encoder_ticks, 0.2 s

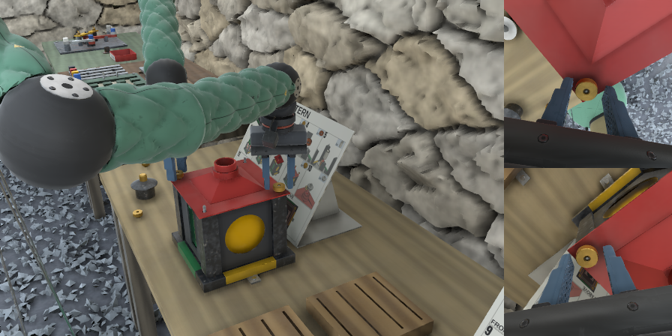R joints 41 63 -58 104 67 -82 153, 690 -449 198, 0 1 -100, -89 45 0, 37. L joints 83 -3 -115 99 -101 67 -122, 524 -280 197, 0 0 -100, -74 -67 0, 37. Torso joints 887. Camera 250 -1220 660, 40 81 -43, 89 -46 -4
2514,2766,1391,3235,2810,1113,3790,37,2998,2009,744,3170,895,2813,657,37,887

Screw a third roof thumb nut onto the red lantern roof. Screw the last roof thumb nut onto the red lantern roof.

2520,2769,1393,3248,2810,1100,3788,37,3006,2018,751,3183,901,2820,674,37,887
